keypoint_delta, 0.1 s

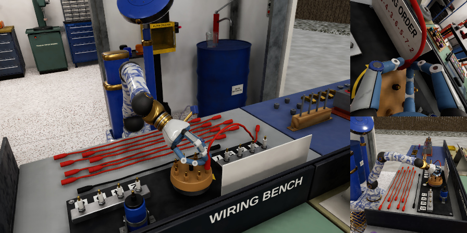R 67 456 632, 72 50 -48, -48 -14 -87, 13, tips 0 -19 146, 6 11 143, -9 9 144. Base. Camera 592, -2 45 89, 100 4 0

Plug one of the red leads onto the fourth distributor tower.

R489489507506502511494499488t500493500i511504501m491504501 B500500500
